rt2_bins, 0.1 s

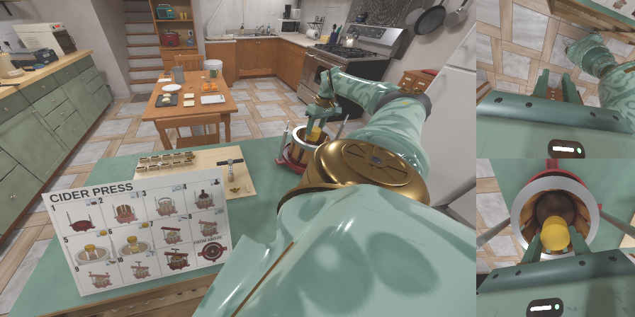R 151 -779 183, 0 0 -100, 59 81 0, 50. L 376 263 350, -1 0 -100, -66 -75 0, 26. Base. Head -58 42. Camera 91 -71 590, 40 -63 -67, -84 -54 0

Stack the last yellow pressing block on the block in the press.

0 128 128 128 128 128 128 87 128 128 128 128 128 128 194 128 128 128 128 128
